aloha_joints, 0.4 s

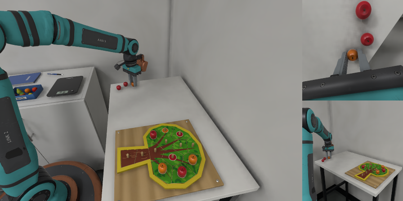R joints -14 8 105 0 67 6, 694 164 19, -1 0 -100, -15 99 0, 26. Base. Camera 299 -536 483, 48 64 -60, 78 -62 -4
[-0.253, 0.146, 1.833, 0.000, 1.164, 0.099, 0.23, 0.000, 0.000, 0.000]

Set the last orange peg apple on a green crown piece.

[-0.246, 0.132, 1.811, 0.000, 1.201, 0.093, 0.00, 0.000, 0.000, 0.000]
